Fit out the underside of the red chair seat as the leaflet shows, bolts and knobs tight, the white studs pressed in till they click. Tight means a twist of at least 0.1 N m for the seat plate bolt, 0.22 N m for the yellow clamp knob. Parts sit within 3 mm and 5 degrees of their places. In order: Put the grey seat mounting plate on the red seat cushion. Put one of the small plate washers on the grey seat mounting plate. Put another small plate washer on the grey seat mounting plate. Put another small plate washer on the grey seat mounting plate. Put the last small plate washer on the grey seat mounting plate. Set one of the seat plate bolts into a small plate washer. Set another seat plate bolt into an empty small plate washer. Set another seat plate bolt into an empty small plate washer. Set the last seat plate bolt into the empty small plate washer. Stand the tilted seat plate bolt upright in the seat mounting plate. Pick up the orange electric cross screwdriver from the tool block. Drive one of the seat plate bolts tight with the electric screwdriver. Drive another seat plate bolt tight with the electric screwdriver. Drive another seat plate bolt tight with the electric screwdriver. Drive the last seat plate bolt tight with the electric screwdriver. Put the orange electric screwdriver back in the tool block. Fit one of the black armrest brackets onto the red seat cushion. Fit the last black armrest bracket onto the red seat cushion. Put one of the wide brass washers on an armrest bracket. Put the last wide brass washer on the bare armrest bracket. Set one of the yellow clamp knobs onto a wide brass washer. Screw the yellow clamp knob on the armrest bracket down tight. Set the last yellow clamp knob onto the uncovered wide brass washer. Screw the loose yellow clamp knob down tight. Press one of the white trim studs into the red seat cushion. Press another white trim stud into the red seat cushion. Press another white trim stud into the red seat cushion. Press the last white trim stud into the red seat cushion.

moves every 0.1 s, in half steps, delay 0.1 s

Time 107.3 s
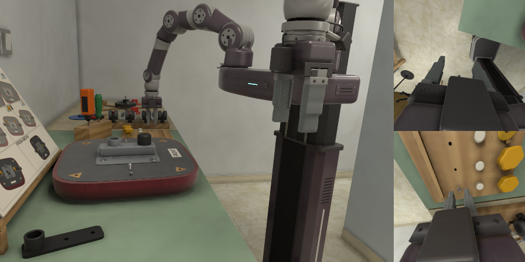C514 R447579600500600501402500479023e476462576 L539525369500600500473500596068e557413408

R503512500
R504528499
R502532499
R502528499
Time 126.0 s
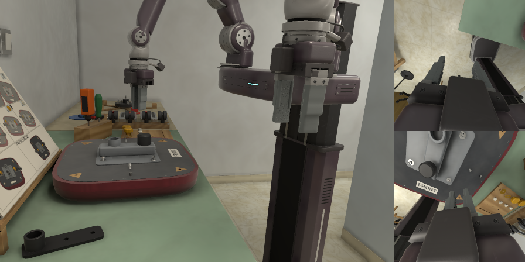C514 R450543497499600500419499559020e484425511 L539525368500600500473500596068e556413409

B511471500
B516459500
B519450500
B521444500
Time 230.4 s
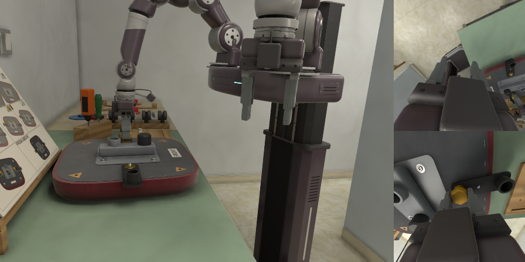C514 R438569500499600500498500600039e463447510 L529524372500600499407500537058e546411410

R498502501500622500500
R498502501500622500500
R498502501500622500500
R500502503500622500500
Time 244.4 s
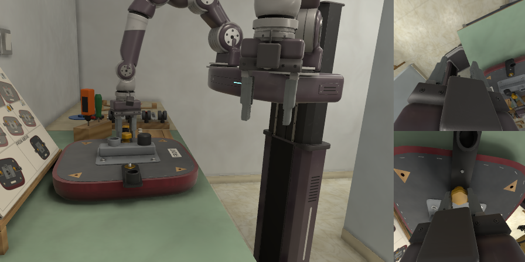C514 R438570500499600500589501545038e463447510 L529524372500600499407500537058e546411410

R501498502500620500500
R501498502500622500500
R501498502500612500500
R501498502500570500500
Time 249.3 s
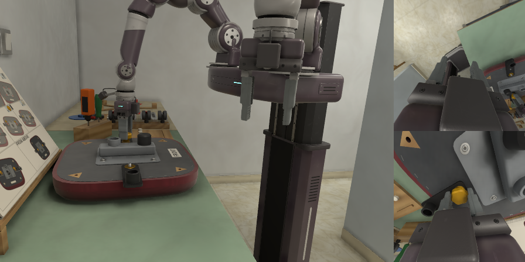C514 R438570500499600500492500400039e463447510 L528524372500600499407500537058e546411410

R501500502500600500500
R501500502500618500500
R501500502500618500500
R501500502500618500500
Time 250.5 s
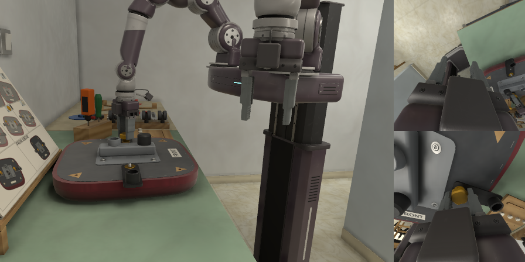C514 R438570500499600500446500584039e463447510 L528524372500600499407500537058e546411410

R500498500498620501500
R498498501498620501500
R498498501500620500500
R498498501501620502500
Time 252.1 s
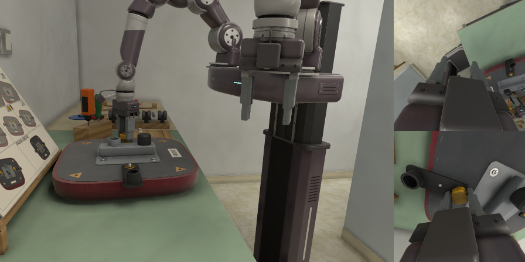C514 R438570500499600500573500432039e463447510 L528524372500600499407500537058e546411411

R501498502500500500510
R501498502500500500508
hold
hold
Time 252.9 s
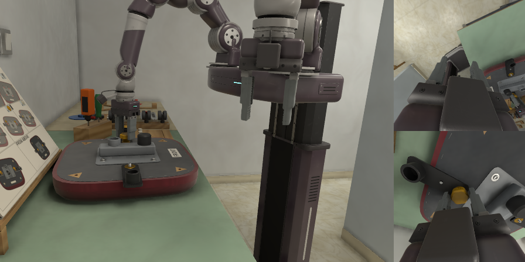C514 R438570500499600500588500452047e463447510 L528524372500600499407500537058e546411411

R501500502500380500500
R501500502500380500500
R501498502500380500500
R502498503500378500500
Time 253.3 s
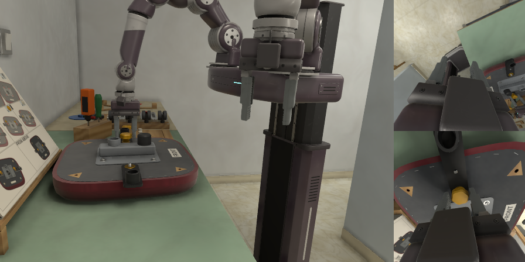C514 R438570500499600500592501538047e463447510 L528524372500600499407500537058e546411411

R501498502500380500500
R501498502500380500500
R501498502500380500500
R501500502500380500500
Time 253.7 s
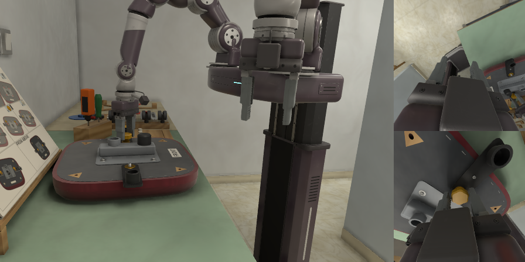C514 R438570500499600500528501596047e463447510 L528524372500600499407500537058e546411411

R501500502500380500500
R501498502500380500500
R501498502500380500500
R501498502500380500500
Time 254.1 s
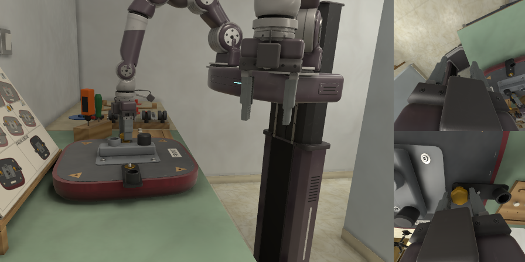C514 R438570500499600499433500574047e463447510 L528524372500600499407500537058e546411411

R501498502501380502500
R501498502501380502500
R501500502500382500500
R501500502500380500500
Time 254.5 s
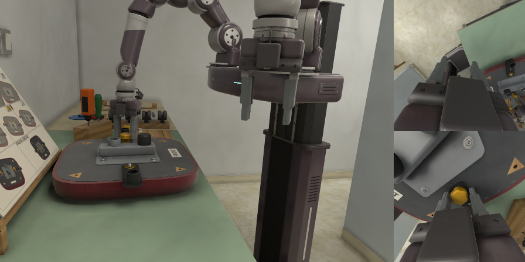C514 R438570500499600500400499506047e463447510 L528524372500600499407500537058e546411411

R501498502500380500500
R501498502501380502500
R501498502501382502500
R502498503500380500500
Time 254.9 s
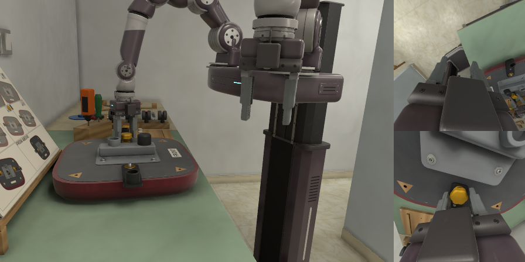C514 R438570500499600500441499419047e463447510 L528524372500600499407500537058e546411411

R502498503500388500493
R501500502500430500500
R501500502500474500493
hold
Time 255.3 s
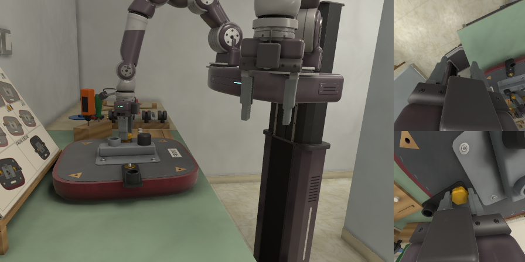C514 R438570500499600500492500400040e463447510 L528524372500600499407500537058e546411411

hold
hold
R501498502500550500493
R501498502500600500504
R501498502500620500500
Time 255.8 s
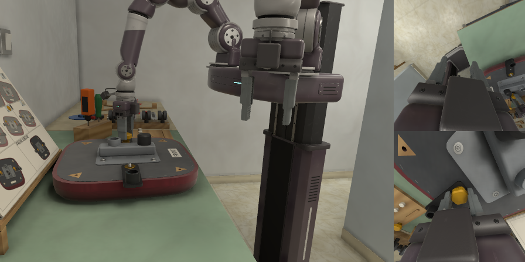C514 R438570500499600500468499405039e463447510 L528524372500600499407500537058e546411410

R501498502500620500500
R501498502500620500500
R501498502500620500500
R500498500500620500500
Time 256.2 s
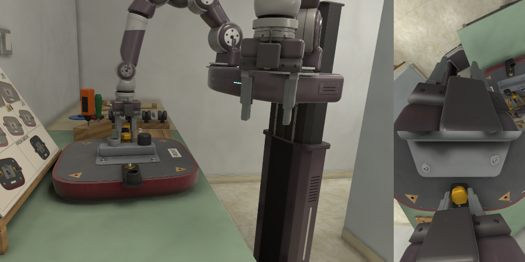C514 R438570500499600500406499466039e463447510 L528524372500600499407500537058e546411411

R500498500498620501500
R500498500498620501500
R500498500498620501500
R500498500498622501500
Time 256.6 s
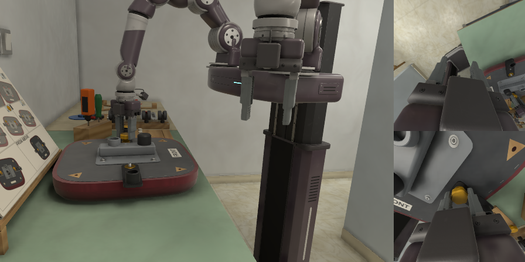C514 R438570500499600500415500552039e463447510 L528524372500600499407500537058e546411411

R500498500498620501500
R500498500498620501500
R500498500498620501500
R498498501498620501500
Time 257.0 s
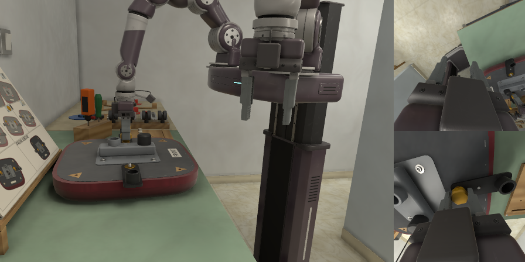C514 R438570500500600500499500600039e463447510 L528524372500600499407500537058e546411410

R498498501500620500500
R498498501501620502500
R500498503501620502500
R500498503500622500500
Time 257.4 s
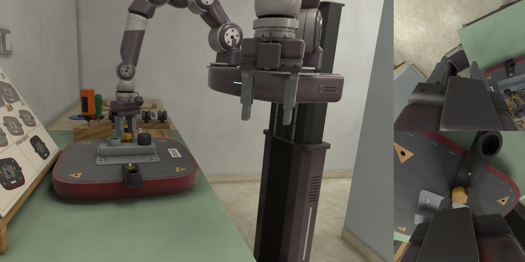C514 R438570500499600500577501564039e463447510 L529524372500600499407500537058e546411410

R501498502500622500500
R500498500500622500500
R501498502500490500500
R501498502498444501504
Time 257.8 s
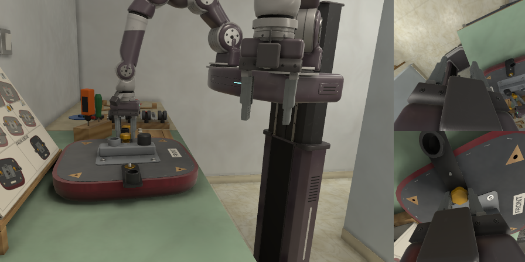C514 R438570500499600500599501516040e463447510 L528524372500600499407500537058e546411410

hold
R501498502500496500504
R501498502500496500500
R501498502500496500511
hold
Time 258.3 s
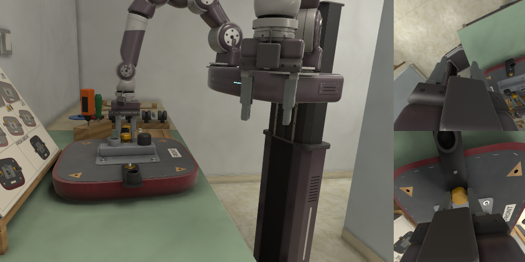C514 R438570500499600500596501527039e463447510 L528524372500600499407500537058e546411410

hold
hold
hold
R501482504
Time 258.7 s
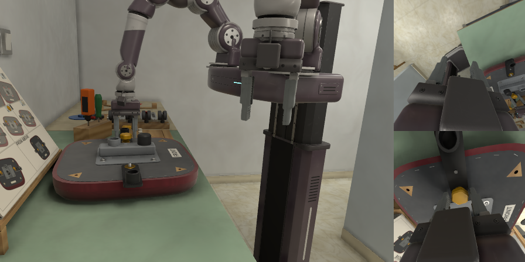C514 R438570500499600500596501529050e463447510 L528524372500600499407500537058e546411411

R500462510500498500500
R492454539500494500500
R483458576500488500500
R475478605500484500500
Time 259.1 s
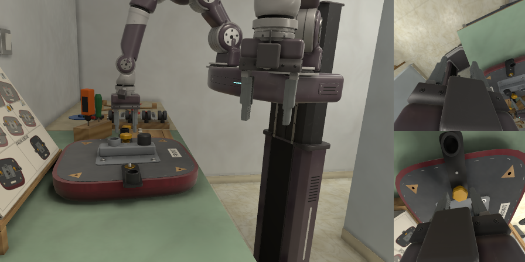C514 R437563506499600500595501532050e464440517 L529524372500600499407500537058e546411411

R470500622500482500500
R468512629502482499500
R470516627502482499500
R470518627503480500500
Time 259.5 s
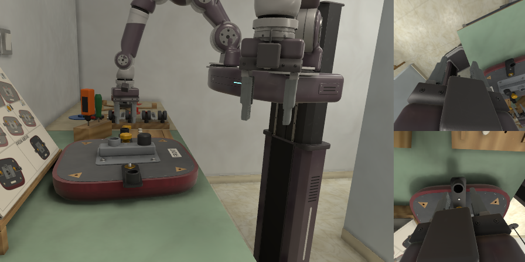C514 R430563532500600499590500544050e461443535 L528524372500600499407500537058e546411410

R473520628503480500500
R471520629501480502500
R471522629501480502500
R470522627503480500500
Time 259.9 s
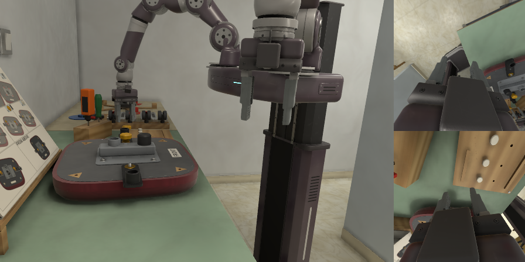C514 R425567555500600499583501555050e459448548 L528524372500600499407500537058e546411410

R470522625503480500500
R472520618503482500500
R475518608502484503500
R483518579502488503500
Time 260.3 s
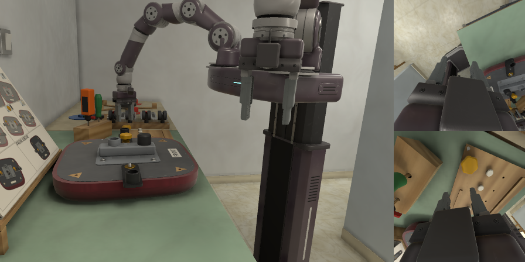C514 R418572582500600499574500567050e458459564 L528524372500600499407500537058e546411410

R489520551503492500500
R496518524
R501512507
R501504502
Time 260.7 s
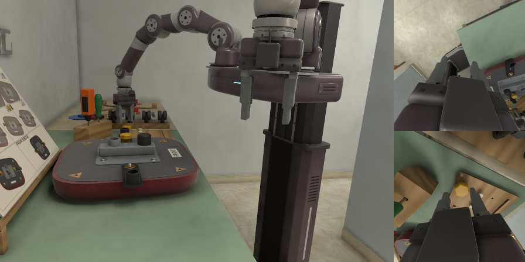C514 R416576594500600500570500571050e458468570 L528524372500600499407500537058e546411410

hold
R502500499
hold
hold
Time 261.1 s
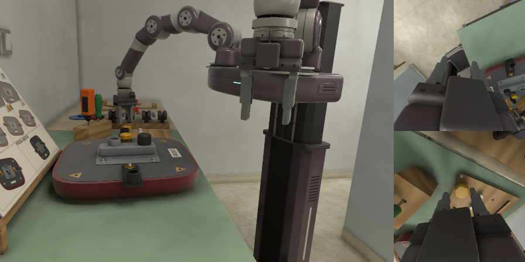C514 R416577594500600501570500571050e458469570 L528524372500600499407500537058e546411410

R506502501498504501500
R510510500498508501500
R512518499500508500500
R510524500501508502500
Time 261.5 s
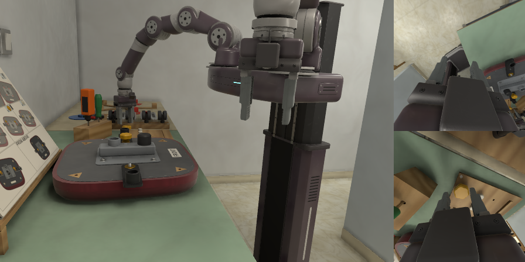C514 R416578594500600500572500569050e458469570 L528524372500600499407501537058e546411410

R507526499
R504522499
R503512500500500500500
hold
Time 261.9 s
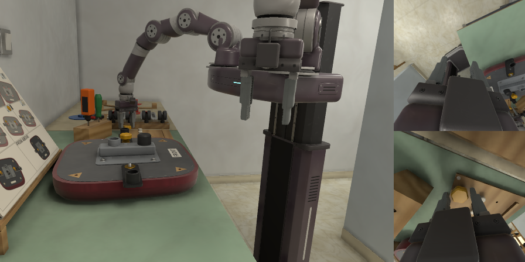C514 R418584594499600500575500567050e458474571 L528524372500600499407501537058e546411410

hold
R502498499500500500493
hold
R502498499500500500493
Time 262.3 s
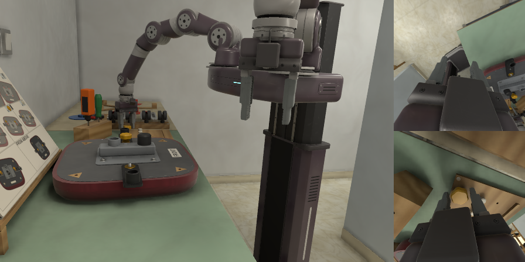C514 R418585594500600500575500567042e458474571 L528524372500600499407501537058e546411410

R503498500
hold
hold
R504484495500496500493
R507470482500488500504
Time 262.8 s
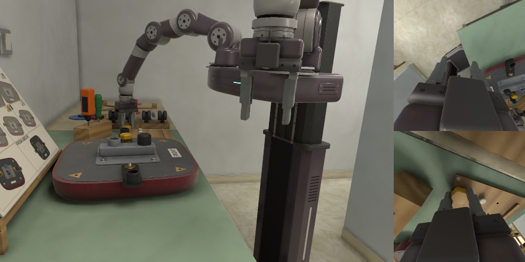C514 R418585594500600500575500567040e458474571 L528524372500600499407501537058e546411410

R512464457500464500500
R520464431500442500500
R523464416500430500500
R524462410499426498500
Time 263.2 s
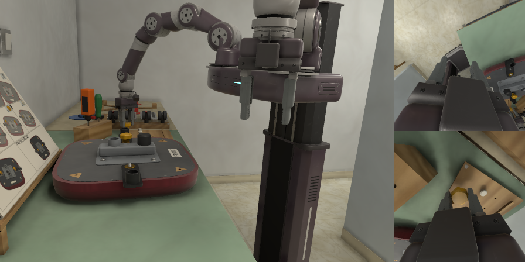C514 R420577583499600501550500586039e458461563 L528524372500600499407501537058e546411410

R524464410499426498500
R524464413499426498500
R524464413499426498500
R525464412499426498500
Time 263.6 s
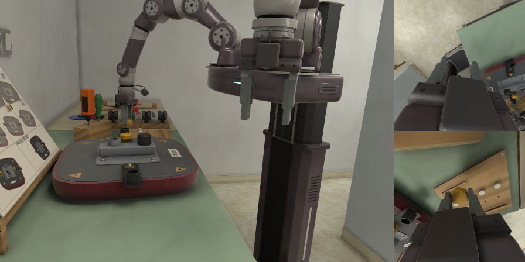C514 R424571566499600501504499600039e459452555 L528524372500600499407501537058e546411410

R524464410497426500500
R524466410499426498500
R523468412499424498500
R524472413499426498500
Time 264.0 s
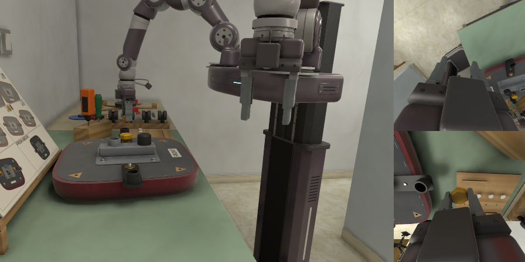C514 R429563547499600501451499587039e461443542 L528524372500600499407501537058e546411411

R524476410499426498500
R523482412499426498500
R523486412497426500500
R523486412497426500500
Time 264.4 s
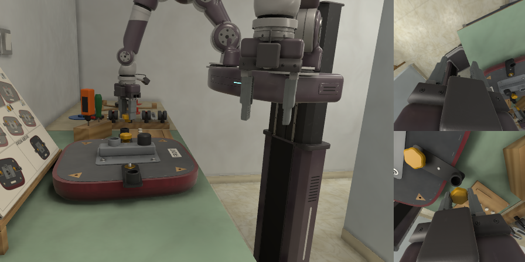C514 R434558526499600501410499543039e465437526 L528524372500600499407501537058e546411411

R525486412499426498500
R524486413499426498500
R523488412497424500500
R523488412497424500500
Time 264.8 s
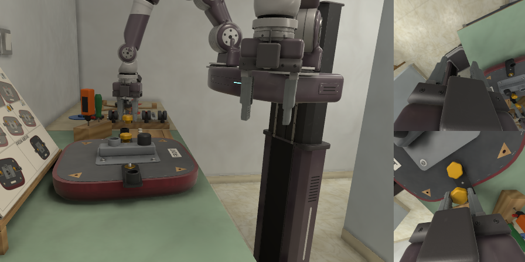C514 R439555507499600501401499489039e469434514 L528524372500600499407501537058e546411411

R523486412500426500500
R521486413500426500500
R520488418497426500500
R521490423497426500500
